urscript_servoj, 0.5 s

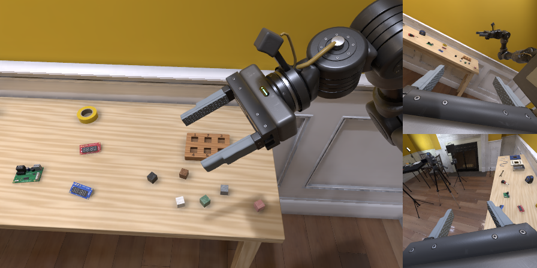R joints -8 70 57 127 -73 5 -85, 455 -481 363, 85 36 -39, 40 -91 5, 75. L joints 33 42 -18 121 -55 22 -102, 451 114 268, 5 -100 -7, -97 -7 22, 110. Torso joints 708. Camera 444 -229 672, 3 -64 -76, -100 -5 1
servoj([-0.1340, 1.2277, 0.9986, 2.2136, -1.2820, 0.0943, -1.4867]) # right
rq_move(81) # right
servoj([0.5801, 0.7265, -0.3205, 2.1160, -0.9620, 0.3864, -1.7737]) # left
rq_move(0) # left
set_torso([0.708])

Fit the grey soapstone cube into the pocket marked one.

servoj([-0.5115, 1.0893, 1.1127, 2.2041, -1.2155, -0.0547, -1.6010]) # right
rq_move(121) # right
servoj([0.5805, 0.7267, -0.3199, 2.1170, -0.9618, 0.3859, -1.7719]) # left
